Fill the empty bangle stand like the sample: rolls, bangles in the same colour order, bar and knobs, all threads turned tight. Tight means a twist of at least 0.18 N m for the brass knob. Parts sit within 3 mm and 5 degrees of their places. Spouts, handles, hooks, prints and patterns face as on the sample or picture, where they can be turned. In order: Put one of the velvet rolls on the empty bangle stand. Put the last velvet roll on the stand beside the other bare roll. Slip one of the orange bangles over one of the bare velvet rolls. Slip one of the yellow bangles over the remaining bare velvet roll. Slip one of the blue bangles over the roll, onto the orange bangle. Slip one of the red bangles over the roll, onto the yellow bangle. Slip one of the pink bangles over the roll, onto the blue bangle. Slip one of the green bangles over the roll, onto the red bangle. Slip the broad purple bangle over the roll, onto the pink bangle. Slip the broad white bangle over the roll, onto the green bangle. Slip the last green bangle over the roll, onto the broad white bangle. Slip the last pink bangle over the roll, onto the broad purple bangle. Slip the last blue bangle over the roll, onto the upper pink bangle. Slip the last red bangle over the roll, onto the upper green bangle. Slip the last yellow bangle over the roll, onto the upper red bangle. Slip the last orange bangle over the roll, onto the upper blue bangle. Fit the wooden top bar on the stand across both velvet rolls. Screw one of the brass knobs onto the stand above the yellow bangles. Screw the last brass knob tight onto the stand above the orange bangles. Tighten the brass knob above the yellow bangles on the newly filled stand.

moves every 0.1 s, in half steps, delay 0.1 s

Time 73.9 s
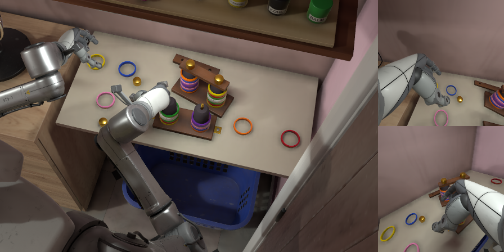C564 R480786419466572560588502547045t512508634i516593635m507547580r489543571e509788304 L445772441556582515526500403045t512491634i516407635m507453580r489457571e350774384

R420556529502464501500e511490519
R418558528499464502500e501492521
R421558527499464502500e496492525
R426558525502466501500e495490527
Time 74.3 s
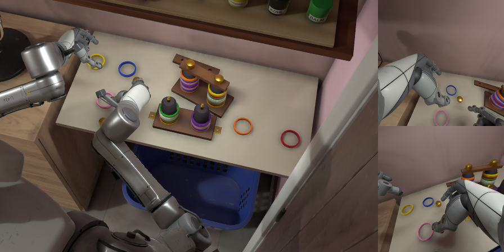C564 R462798425452572549573503568045t512508634i516593635m507547580r489543571e511785308 L446772441556582515526500403045t512491634i516407635m507453580r489457571e350774384

R437554522502470501500
R454552515499474502500
R473546509499478502500
R484542505502484501500
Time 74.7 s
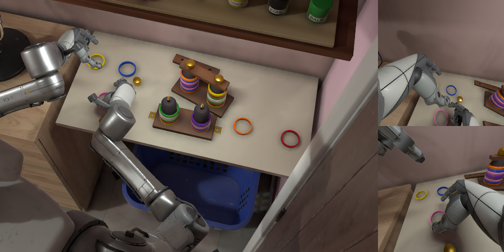C564 R449810429442572538557503582045t512508634i516593635m507547580r489543571e510784314 L445772441556582515526500403045t512491634i516407635m507453580r489457571e350774384

R493532501502490501500
hold
R499502497500498500500
hold
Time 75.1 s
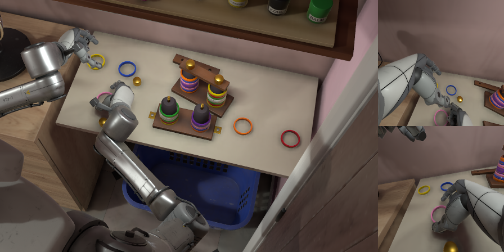C564 R447815430440572534551502586045t512508634i516593635m507547580r489543571e510783314 L445772441556582515526500403045t512491634i516407635m507453580r489457571e350774384

hold
hold
R502508496t500501500i500496500
R502516496t500503500i500494500
R501518498i500494500e499500502
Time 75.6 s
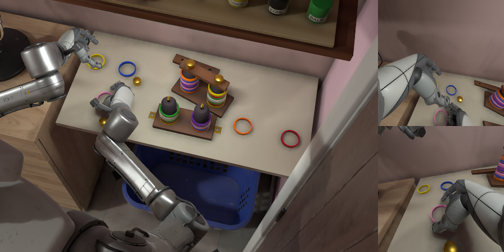C564 R447817429440572534551503586044t512509634i516591635m507547580r489543571e510783314 L445772441556582515526500403045t512491634i516407635m507453580r489457571e350774384

R501514498i500494500
R501508498t500502500i500495500
Ri500495500
Rt500502500i500495500 L501500498
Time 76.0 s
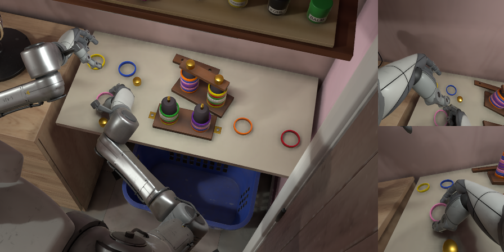C564 R447819429439572534551503586038t512511634i516584635m507547580r489543571e510783314 L445772441556582515526500403045t512491634i516407635m507453580r489457571e350774384

Rt499500500i501499500
Rt500501500i501499500m500500498r500500498
Rt500502500i500498500m500500497
Rm500500497r500500497
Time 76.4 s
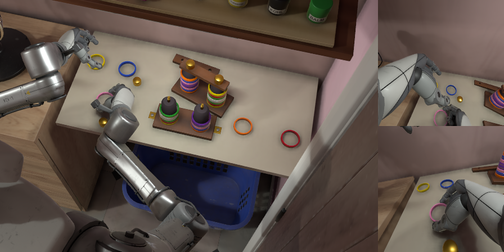C564 R447819430439572533551503586038t512511634i517583635m507547579r489543570e510783315 L446773441556582515526500403045t512491634i516407635m507453580r489457571e350774384

R501502498m500500498r500501498
R504482497t500503500i500497500
R507460495m500500499
R521436490502510501500
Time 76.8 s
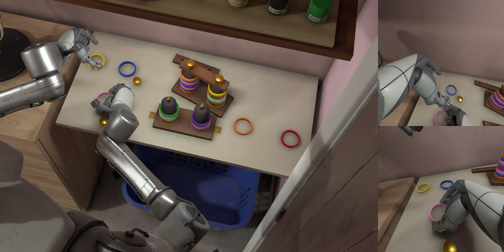C564 R447817430439572534551503586038t512511634i516582636m507547576r489544568e510783315 L445773441556582515526500403045t512491634i516407635m507453580r489457571e350774384

R539426484500520500500t500504500e518496491
R557420477500526500500e521498486
R567418474500530500500e515502483
R572420474500534500500e510504485
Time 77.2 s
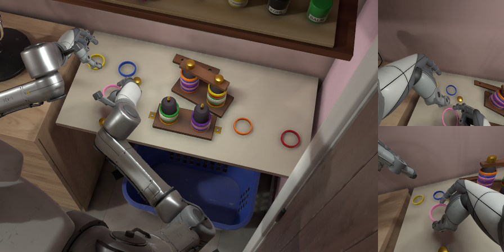C564 R457801427445572542564503577037t512511634i516582636m507547576r489544568e514783312 L445773441556582515526500403045t512491634i516407635m507453580r489457571e350774384

R572420474501534498500e506500492
R574422473501534498500e506498496
R577426472500536500500e504498500
R583436470500538500500e503500499
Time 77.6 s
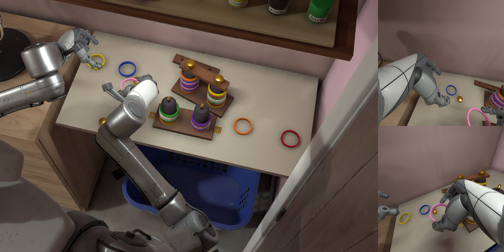C564 R473785422457572555581503559037t512511634i516582636m507547576r489544568e516783309 L446773441556582515526500403045t512491634i516407635m507453580r489457571e350774384

R591448468500538500500e504500497
R596466466500538500500e507502490
R599482465498540499500e510502485
R600500466499538497500e512502477
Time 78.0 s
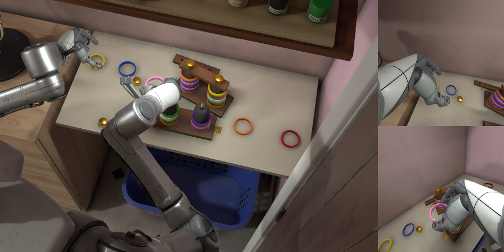C564 R493775416473572565594503535037t512511634i516582636m507547576r489544568e517784308 L446773441556582515526500403045t512491634i516407635m507453580r489457571e350774384

R600512466501536498500e513504471
R600520468500536500500e512506468
R592522469500534500500e512504472
R571518476500526500500
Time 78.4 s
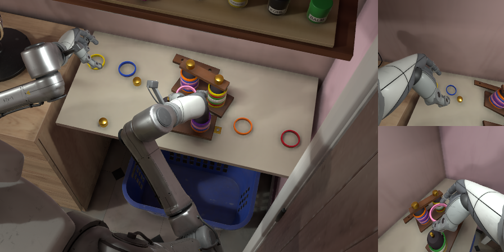C564 R515778409491572569599503509037t512511634i516582636m507547576r489544568e520785301 L446772441556582515526500403045t512491634i516407635m507453580r489457571e350774384

R550512481499518497500
R525506490
R509502496500504500500
hold
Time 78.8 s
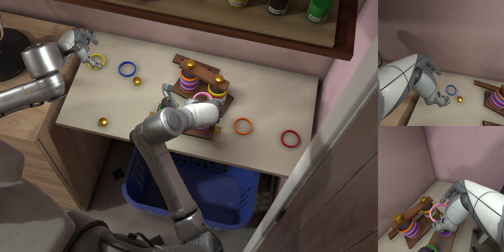C564 R524781407499572569600503499037t512511634i516582636m507547576r489544568e521785298 L446773441556582515526500403045t512491634i516407635m507453580r489457571e350774384

hold
hold
hold
R498518499
R500540500
